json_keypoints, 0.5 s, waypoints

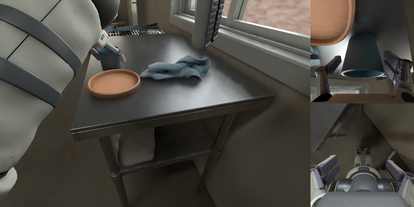R 281 13 226, 0 0 -100, 0 -100 0, 120. L 548 502 49, 59 5 -81, -9 100 1, 108. Head 31 37. Camera 131 45 266, 68 41 -61, 51 -86 0
{"right": {"points": [281.4, 13.1, 345.7, 281.4, 83.1, 225.7, 281.3, -56.9, 225.7]}, "left": {"points": [477.8, 495.3, 145.8, 542.6, 565.4, 49.1, 553.5, 438.3, 48.4]}, "head": [0.540, 0.651]}

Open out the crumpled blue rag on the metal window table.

{"right": {"points": [281.0, 12.9, 345.9, 281.0, 82.9, 225.9, 281.0, -57.1, 225.9]}, "left": {"points": [464.8, 489.9, 229.4, 531.4, 560.0, 133.8, 539.6, 432.7, 131.4]}}
